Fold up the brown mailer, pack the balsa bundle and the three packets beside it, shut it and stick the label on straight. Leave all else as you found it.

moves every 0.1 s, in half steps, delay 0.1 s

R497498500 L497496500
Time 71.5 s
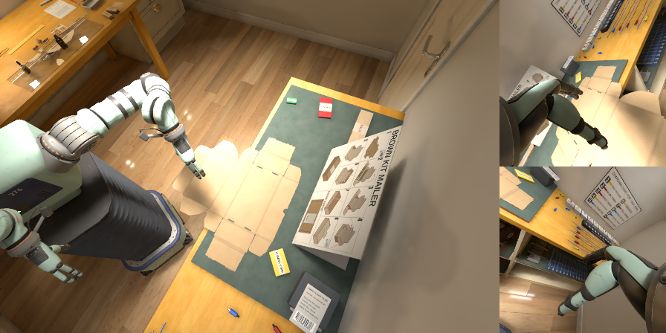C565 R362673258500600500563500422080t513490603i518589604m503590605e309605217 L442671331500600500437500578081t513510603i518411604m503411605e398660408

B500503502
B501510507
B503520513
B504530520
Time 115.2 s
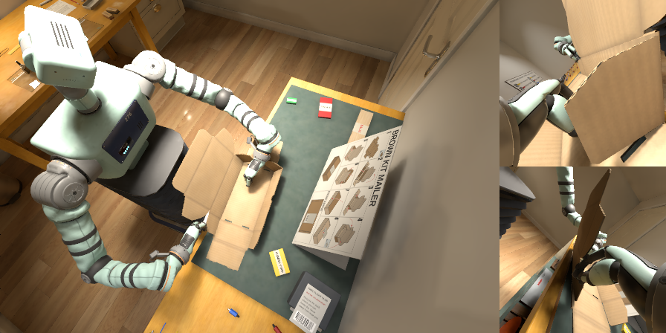C565 R447707287521591537543457579000t512544603i521540601m503539602e361705254 L485719333484594469544535583000t518463568i515461604m505463563e460695419

R566494536485484509500t496495501e592476496
R555500553492476507500i501500500e584484510
R542508566498474503500t499512495i498493498m499507506 Li499495501
R529520571499472502500t502525484i497483492m499501501 Li499494501
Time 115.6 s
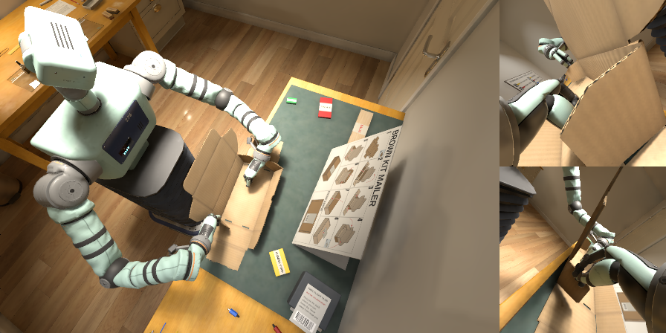C565 R460705296511595531531467589000t513544603i521539601m504536600e385698253 L485719333484594469544535583000t518463568i515461604m505463563e460695420

R511528567500474500500t504530476i496481490m500496498 Li499495501
R497522556500478500500t504524480i497483490 Li499495501
R490522543500486500500t505513490i500485492m501498499 Li499494501
R485524529m500499500 Li499494501
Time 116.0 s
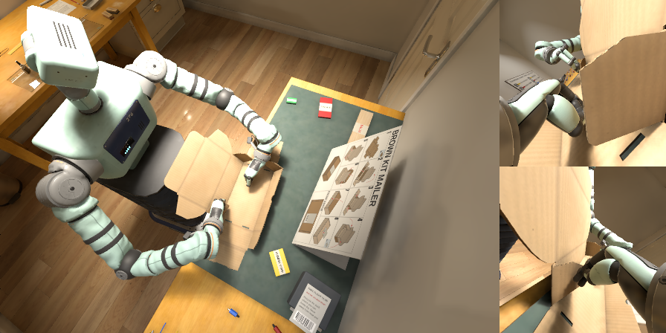C565 R460711309505595532516468593000t512556595i517534601m504533599e390701258 L485719333484594469544535583000t518463568i515460604m505463563e460695420

R491514515t504512491i499485491
R496498505t505513490i499484490m500499500 Li498493501
R500456500t505514490i499483489e512486491
R504420495500502500500t504510495i500487492m499502501e524468478 Li498492501
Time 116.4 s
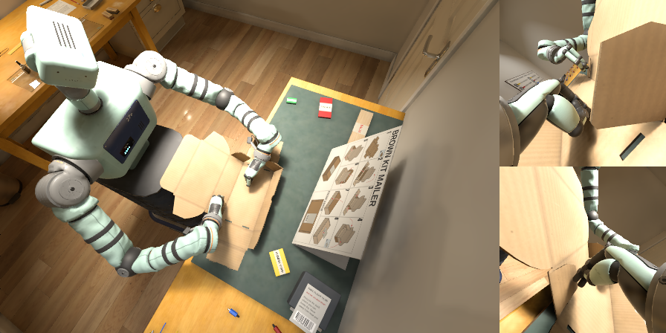C565 R459709311505595532516468593000t511556595i517534602m504533599e390701258 L485719333484594469544535583000t518463568i514460605m505463563e460695420

R518426481500510500500t502503499i500492495m499504502
R535450461502520501500t502497502i501497498m498507503 Li498492502
R551476444500532503500t502489505i502502501m498509504 Li498491502
R563496430499542502500t500483508i502506503m498510505
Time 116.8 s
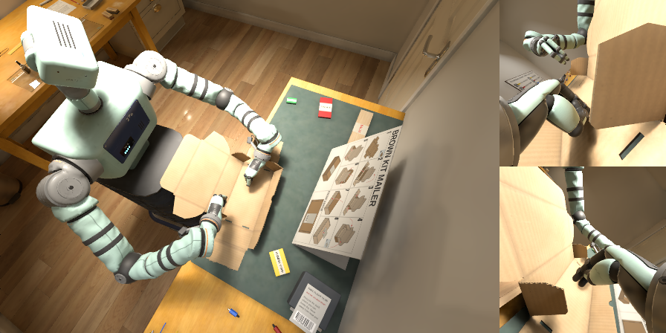C565 R466697304509595530530468590000t512553597i519535602m503537601e394694254 L485719333484594469544535583000t518463568i514459605m505463563e460695420

R569504425497544500500t499485506m499507503
R570504423497544500500t499488505i501504501e512496504
R570506423497544500500t499489505e515496507 Li498491502
R569506425496546502500e518494506
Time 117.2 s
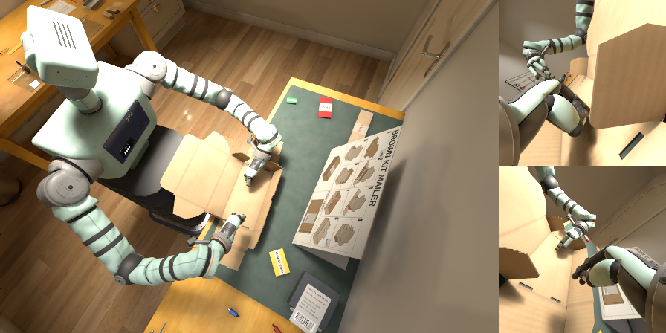C565 R482698287517595525558470576000t512549599i519538603m503540602e397692254 L485719333484594469544535583000t518463568i514459605m505463563e460695420

R569506425494546501500t498489505i501503500 Li498490502
R567512428496544499500t498489505
R551532444497534500500
R530552465497520500500i501502501 Li498490502
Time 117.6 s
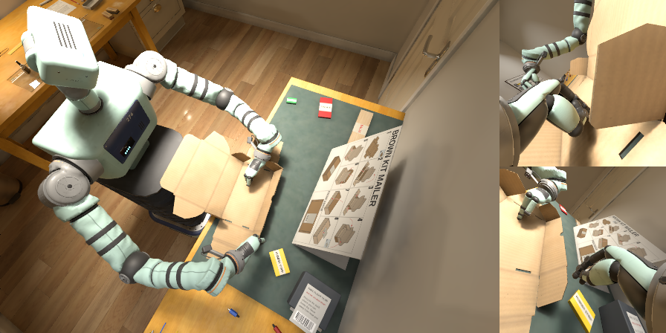C565 R496702272522596517579472555000t512548601i520539602m503541602e401690256 L485719333484594469544535583000t518463568i514459605m505463563e460695420

R501552486497504498500m500503501 Li498489502
R473538502498490499500i501502501 Li498489502
R453516514500478500500t497490503 Li498489502
R444496523500470500500
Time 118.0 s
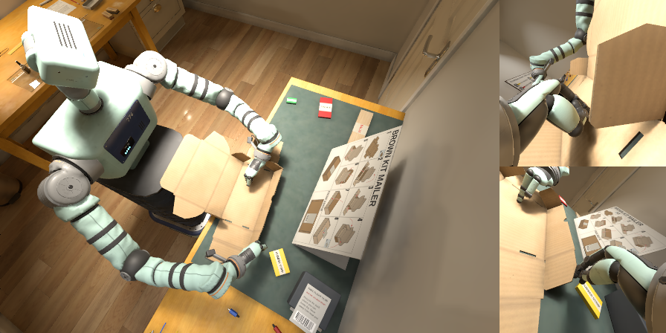C565 R491710272521596517575472560000t512548601i520540603m503541602e397694256 L485719333484594469544535583000t518463568i514458605m505463563e460695420

R450490535500470500500i501502501
R459492546500474500500 Li498489502
R473494557502482501500 Li498488502
R488498561502490501500i502502501e504514518
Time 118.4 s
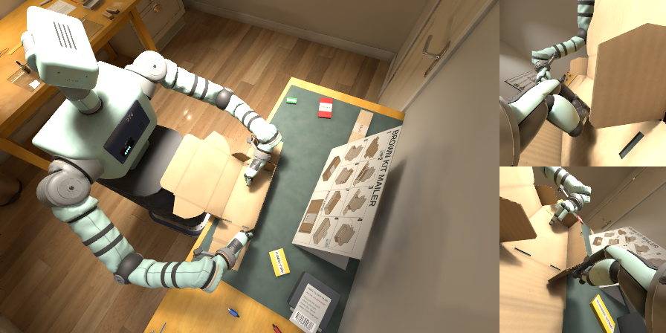C565 R482708282518596520563472573000t512548601i520539603m503541602e393696255 L485719333484594469544535583000t518463568i514458605m505463563e460695420

R506500563e518512526
R523502558t496491503e528506529
R535508550m500504502e537502531 Li497488502
R542514538e538500532
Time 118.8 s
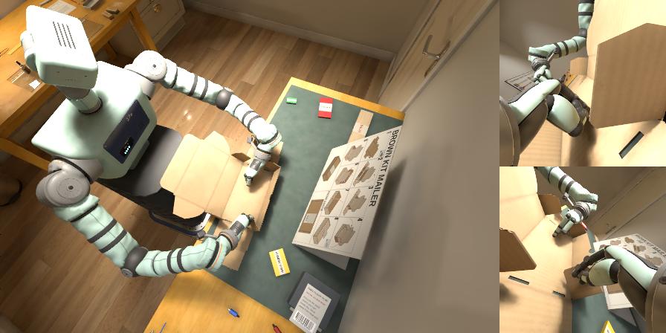C565 R486709295518596521562473574000t512547601i522540603m503540602e398698261 L485719333484594469544535583000t518463568i514458605m505463563e460695420

R543516523
R537516511
R522510502500500500500
R504496498
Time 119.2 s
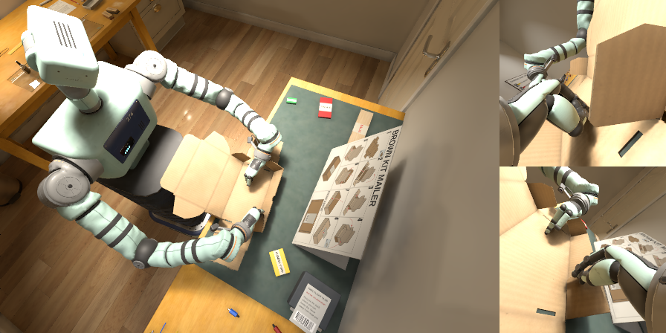C565 R493712299517596521561473574000t513546601i522541604m503540602e404697266 L485719334484594469544535583000t518463568i514457605m505463563e460695420

R486464502
R475436503501500498500 Li498490501
R489434489505498496500i500501500
R510448467515496491500
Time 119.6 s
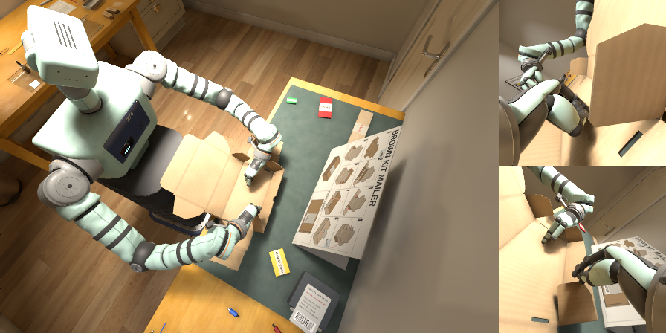C565 R490701299519596523561471574000t513546601i522541603m503540602e404694261 L485719334484594469544535583000t518463568i514457605m505463563e460695420

R524482440528490481500
R527516417539486472500
R527532407545486469500
R526534414542486469500
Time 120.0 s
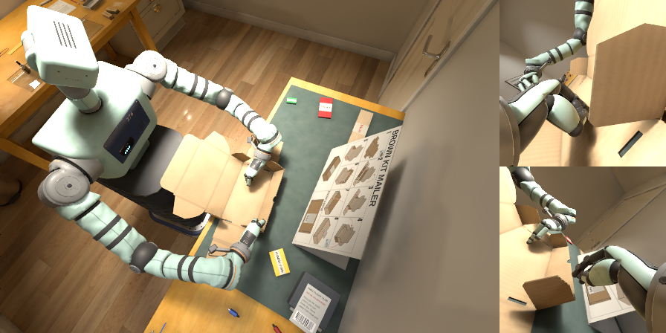C565 R497701284532581549546441567000t513546601i521541603m503540602e406693263 L485719333484594469544535583000t518463568i514457605m505463563e460695420

R516524447526492480500
R505508484509498492500
hold
Li498490501
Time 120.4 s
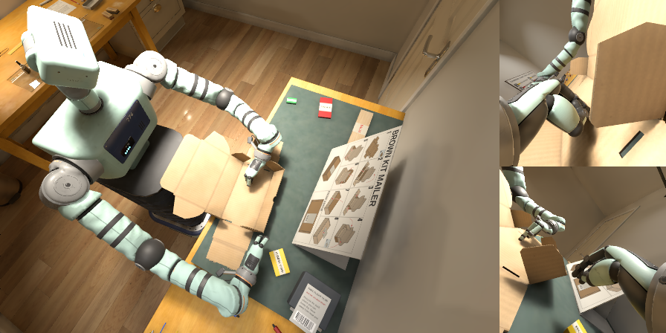C565 R499704277537571560537429561000t513546601i521541603m503540602e411689264 L485719333484594469544535583000t518463568i514457605m505463563e460695420

R500500497
Li498491501
R496500505 Li498491501
R490500520 Li498491501
R485500532 Li498491501
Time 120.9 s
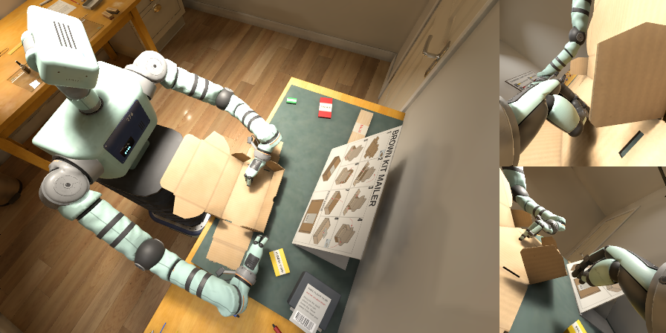C565 R499704278537571560537430561000t513546601i521541603m503540602e410690264 L485719333484594469544535583000t518463568i514457605m505463563e460695420

R483500535499500502500 Li498491501
R481500531i500499500
R479504524
R476508517i500499500 Li498492501
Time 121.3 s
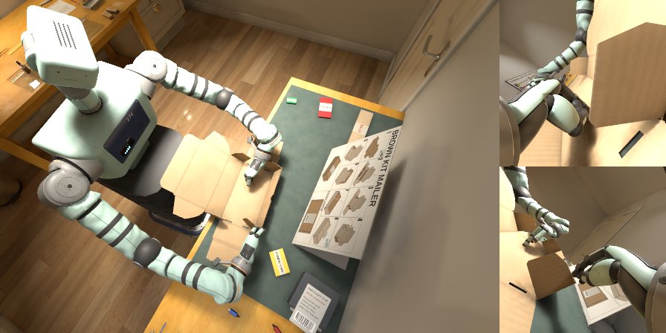C565 R495704285537572559538431561000t513546601i522541603m503540602e405696266 L485719333484594469544535583000t518463568i514457605m505463563e460695420

R476510512 Li498492501
R475510509 Li498492501
R474510510t497495501i499497499m500502501e478522508 Li498492501
R474512510t498495501i498497499 Li498492501
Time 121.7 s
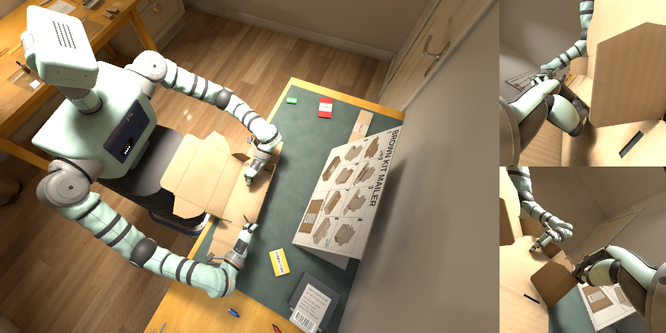C565 R489704288537572559538430561000t513547601i522541604m503541602e398702266 L485719333484594469544535583000t518463568i514457605m505463563e460695420

R475514509m500501501 Li498492501
R473520512t499496502i497497500 L500498497i498492501
R475524513t500496502i497495499 L498456499
R481524511t500495503i497494498m501496499 L497416500
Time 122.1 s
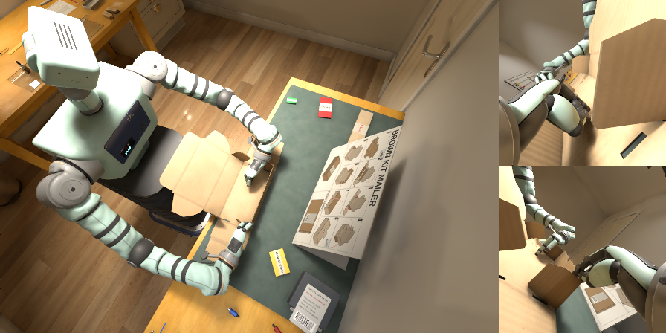C565 R484706289537571559538430561000t513551598i521542605m502546605e393706267 L485718333484594470544534583000t518463568i513454606m505463563e461694420

R488518509t500493504i497492497 L496400505i500504499
Rt500492505i496491497 L498414509499494507500i501506498
Rt501493504i496491496m502493497 L500446513497484523500
Rt501494504i496489496 L502472514495476536500i500502499
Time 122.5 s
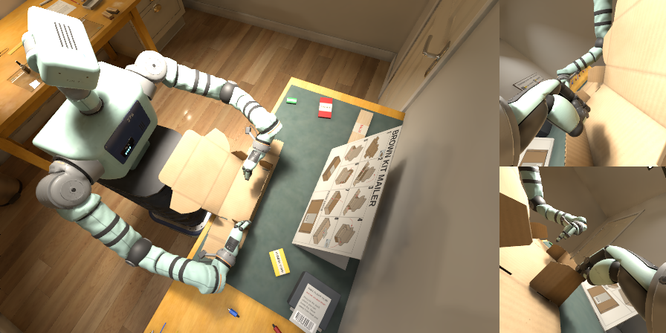C565 R483707290538571559537430561000t512555596i521543606m502547606e392706267 L485699334481593469539536585000t518463568i514459605m505463563e465687424

Rt501495503i496488495m502492497 L503486515491472544500
L502492517490470548500i500499500
Rt501496502i494487494m501491496 L501494516490468548500i500499500
L499496514492468547500i500499500
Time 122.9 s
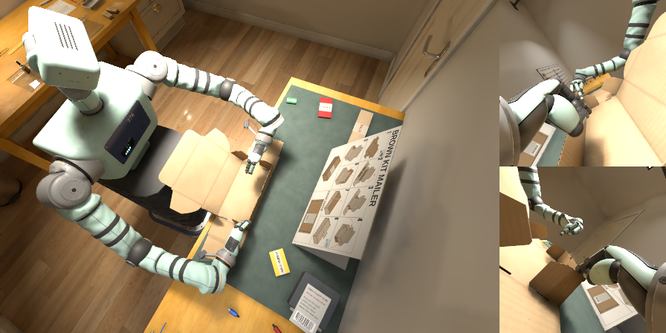C565 R483707290538571559537430561000t513555596i522542606m503547606e392706267 L485696337459581457505549587000t518463568i515462604m505463563e461692430

Rt501498502i496486494 L499496517492468547500i500499500
Rt503499501i498485493m502491496 L499496517492468547500
L499498517493466548500i500499500
Rt504500501i499483492m502490496 L499500517493466548500i499497501
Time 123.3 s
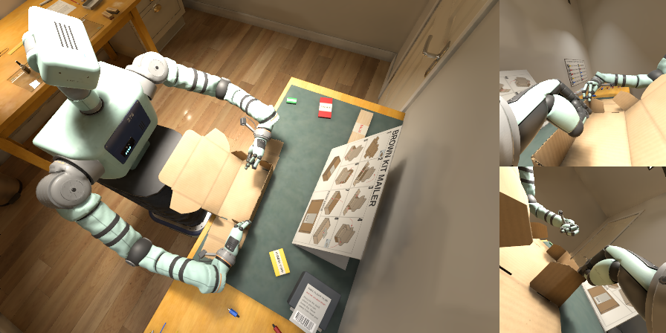C565 R483707290538571559537430561000t511556595i518542605m502547606e392706268 L485695340447560441465549580000t518463568i515462604m505463563e453698438

Rt503501500 L496498518490468548500
Rt503502500i497483492 L495496516490468548500i500499501
Rt504503499i497482491m502490495 L495498516492468547500i500499500
Rt504504498 L496498518492468547500i500499500
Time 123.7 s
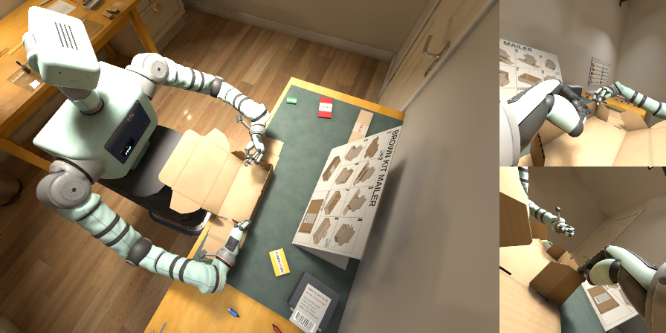C565 R483707290537571559537430561000t511556595i518542605m502546606e392706268 L485694343446535424431533564000t518463568i515461604m505463563e444702446

Ri497481490m502489495 L495498516492468547500
R496512502t504505497i497481490m501489495 L495498513493474538500
hold
Rt503506496i497481489m501489494 L498498499499498504500
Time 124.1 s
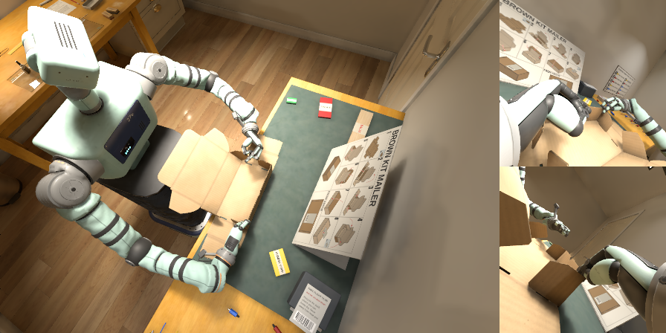C565 R483707291537571559537430561000t512556595i518540605m503546605e392706268 L485693346456516412412512546000t518463568i515460604m505463563e439701453

Rt504507495i497480489m501488494
hold
Rt504508495i497481489
hold
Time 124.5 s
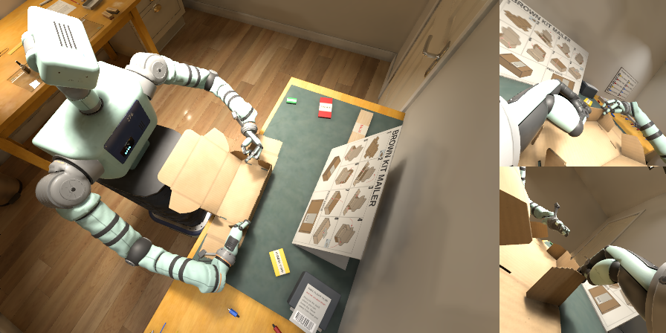C565 R483707291537571559537430561000t511558593i518537604m501543604e392706268 L485693346456515412412512546000t518463568i515460604m505463563e439701453

R497512500494500505500t505507495i497481488
R495522496484500511500t505508495m503491495
R495524496484500511500i497481487m503490494
R497522498i497481488
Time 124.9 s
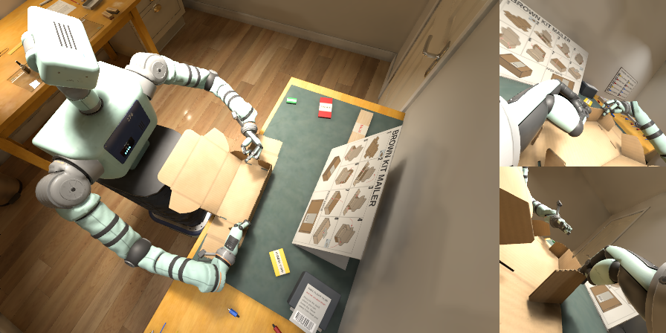C565 R482708290535577554539436566000t512561591i517535603m502544605e392705266 L484693346456515412412512546000t518463568i515460604m505463563e439701453

R497520498t504505497m502488493
R497520498499500504500t505505497i497481488
Rt505505497i497480487m503487493
Rt505506497i497479486
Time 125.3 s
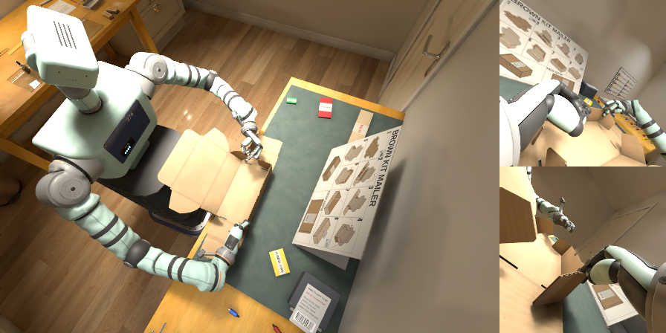C565 R482709290534578553540437566000t511563590i517535603m502544604e392705265 L485693346456515412412512546000t518463568i515460604m505463563e439701453

Rt505506496i497479485 Li500502500
Lt499500507i499495502m500500503
Lt498507525i499478504m499499517
Ri498484489 Lt496528536i501464503m498482535
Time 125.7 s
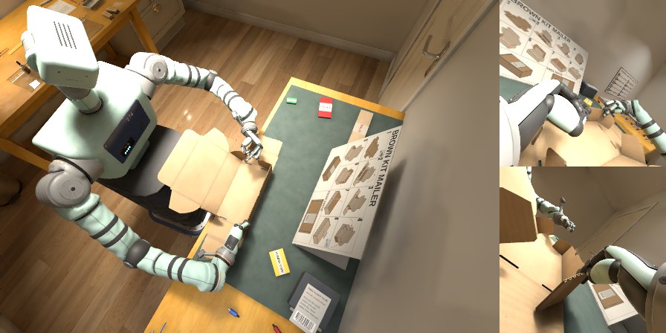C565 R482709290534578553540437567000t511564589i517532601m501543604e392705265 L485693346456515412412512546000t518462571i514457605m505464565e439701453

R498516499t506505498m503488493 Lt496543528i502460498m499454537
Lt497539513i504472496m499455525
Rt505504497 Lt499525501i503483496m500468508
Ri499484489 Lt499511498m500483500
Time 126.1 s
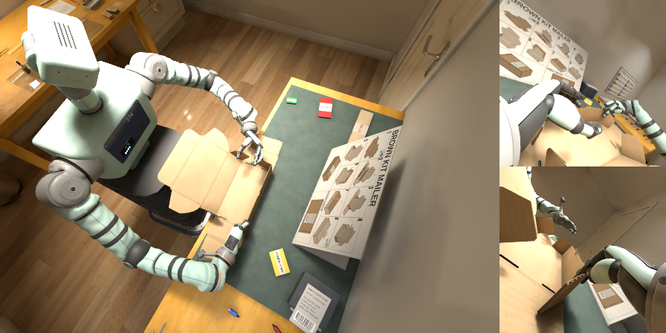C565 R482709290534578553540437566000t512565589i517532601m503543605e392705265 L485693346456515412412512546070t513503605i516418606m503422606e439701453

Rt504503496i499485490
Ri499485491 Lt500503499
Lm500498500
Rt504503498i499484489 Lt500501500
